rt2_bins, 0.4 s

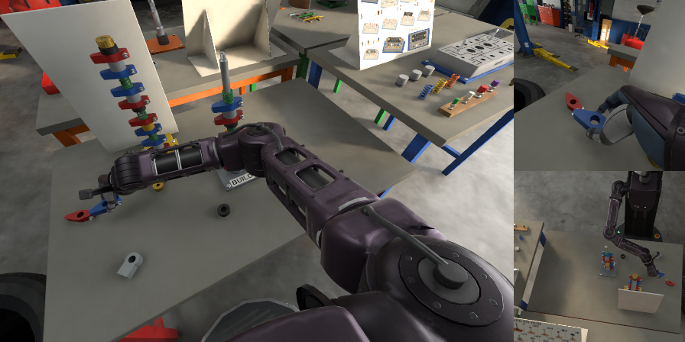R 541 173 777, -10 49 -86, 98 20 0, 12, tips 12 21 104, 14 55 106, 6 37 55, -8 33 50, -17 33 46. Base. Head -28 52. Camera 118 -36 1266, 54 -29 -79, -47 -88 0

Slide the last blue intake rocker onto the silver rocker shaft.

0 126 88 184 127 128 124 255 128 128 128 128 128 128 128 128 127 128 128 127 128 129 127 128 128 128 128 128
